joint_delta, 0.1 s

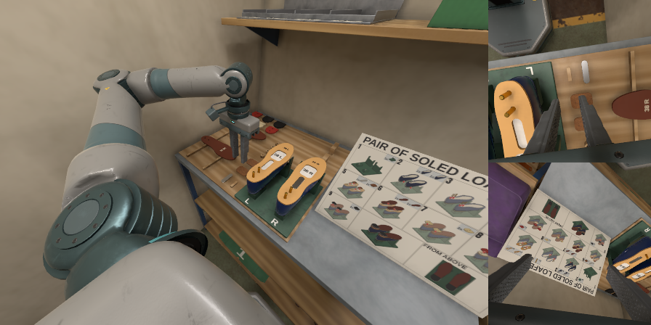R joints 119 59 -61 136 -67 95 -123, 414 -219 388, 48 26 -84, -47 88 0, 128. L joints 104 73 -92 131 101 -96 59, 426 370 148, 0 0 -100, 0 100 0, 32. Torso joints 661. Base. Camera 114 57 541, 53 49 -69, 68 -73 0

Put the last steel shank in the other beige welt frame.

R500500499500499500500500 L455573479527441528450500 B500500500
